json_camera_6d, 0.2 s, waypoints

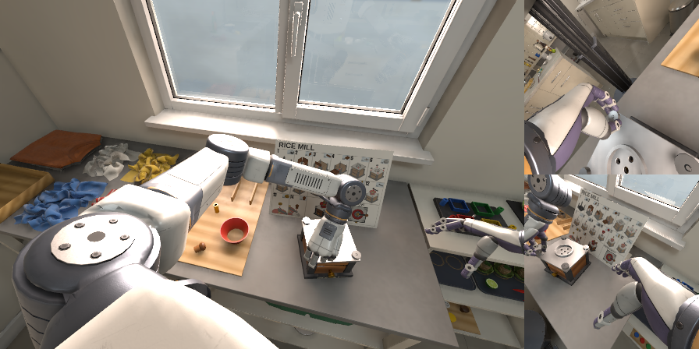R 469 191 567, -43 70 57, -17 -68 71, 96, tips 15 -12 123, 21 106 124, 4 106 125, -13 107 122, -28 104 102. L 152 235 657, 0 72 69, 54 -59 61, 16, tips 18 -31 124, 24 -61 125, 6 -63 125, -10 -41 57, -22 -41 52. Base. Camera 754, 0 -72 -69
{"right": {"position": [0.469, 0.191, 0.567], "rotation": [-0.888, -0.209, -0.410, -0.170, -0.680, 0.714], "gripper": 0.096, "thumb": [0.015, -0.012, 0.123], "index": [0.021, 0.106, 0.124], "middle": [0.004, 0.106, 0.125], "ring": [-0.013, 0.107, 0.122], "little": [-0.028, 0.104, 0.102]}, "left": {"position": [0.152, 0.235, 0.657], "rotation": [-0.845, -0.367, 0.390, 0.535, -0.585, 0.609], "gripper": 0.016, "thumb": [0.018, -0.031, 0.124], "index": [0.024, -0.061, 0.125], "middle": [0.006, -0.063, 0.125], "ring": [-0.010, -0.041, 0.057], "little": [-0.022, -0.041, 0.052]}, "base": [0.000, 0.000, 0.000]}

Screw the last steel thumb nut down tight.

{"right": {"position": [0.469, 0.191, 0.567], "rotation": [-0.890, -0.209, -0.405, -0.164, -0.682, 0.713], "gripper": 0.096, "thumb": [0.015, -0.012, 0.123], "index": [0.021, 0.106, 0.124], "middle": [0.004, 0.106, 0.125], "ring": [-0.013, 0.107, 0.122], "little": [-0.028, 0.104, 0.102]}, "left": {"position": [0.152, 0.235, 0.657], "rotation": [-0.822, -0.393, 0.412, 0.569, -0.568, 0.595], "gripper": 0.000, "thumb": [0.013, -0.055, 0.115], "index": [0.022, -0.049, 0.121], "middle": [0.006, -0.052, 0.120], "ring": [-0.010, -0.044, 0.055], "little": [-0.021, -0.041, 0.052]}, "base": [0.000, 0.000, 0.000]}
